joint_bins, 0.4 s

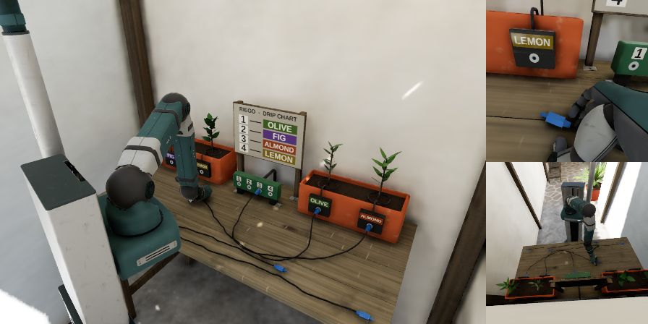R joints -37 65 112 -46 51, 478 361 -2, 1 59 -81, 100 -2 -1, 23, tips 17 20 107, 17 72 107, 6 43 75. Torso joints 739. Base. Camera -192 -739 847, 58 67 -46, 75 -66 -1

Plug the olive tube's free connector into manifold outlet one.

126 129 126 126 129 56 128 130 128 128 128 128 128 128 128 128 128 128 128
